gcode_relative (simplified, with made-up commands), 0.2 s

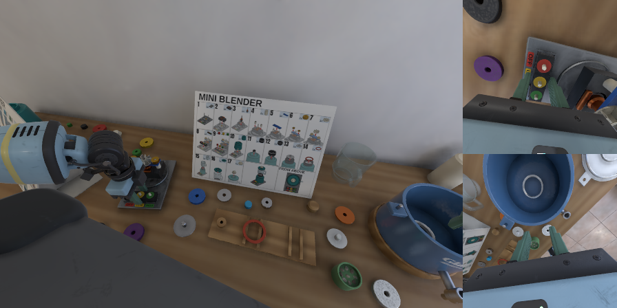R 463 -336 215, 0 1 -100, -50 -87 -1, 38. L 353 407 38, 0 -1 -100, 95 32 0, 36. Base. Head 22 48. Camera 193 30 553, 62 25 -74, 37 -93 0

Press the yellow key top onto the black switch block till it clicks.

T2 G91 G1 X0.1 Y-0.2 Z2.3 A0.0 B0.0 C0.0 S42.0
